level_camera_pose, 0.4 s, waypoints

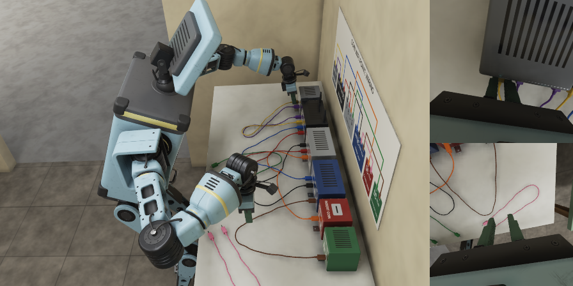R 13 1021 831, 6 100 -1, -6 -1 -100, 28. L 290 1215 1709, 19 98 -1, -6 1 -100, 14. Base. Camera 2042, -6 65 76, 100 9 0
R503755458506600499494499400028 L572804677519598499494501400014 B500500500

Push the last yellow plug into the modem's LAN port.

R504755458505600499494499400028 L574804677521598500494501400000 B500500499
